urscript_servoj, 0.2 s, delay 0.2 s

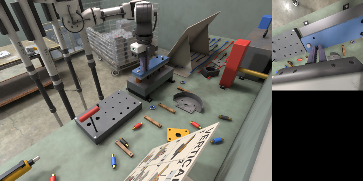R joints -49 93 82 112 84 96 137, 694 -60 995, 0 -1 -100, 36 93 -1, 9. Torso joints 668. Base. Camera 966 -596 1343, -41 67 -62, 87 48 -5
servoj([-0.8489, 1.6231, 1.4235, 1.9503, 1.4643, 1.6825, 2.3934])
rq_move(235)
set_torso([0.668])
set_base([0.000, 0.000, 0.0000])

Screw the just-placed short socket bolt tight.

servoj([-0.8471, 1.6229, 1.4214, 1.9504, 1.4694, 1.6897, 2.2280])
rq_move(201)
set_torso([0.667])
